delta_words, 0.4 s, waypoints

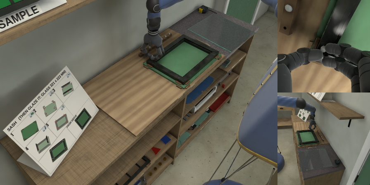R 81 1063 1303, 0 100 1, 92 0 -38, 0, tips 0 -13 158, 15 12 160, -15 7 159. Base. Camera 1124, 0 73 69, 100 0 0

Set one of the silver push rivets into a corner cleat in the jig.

R down 5 tipaway 0 close 1t500502499i500498500m500500501 B500501500
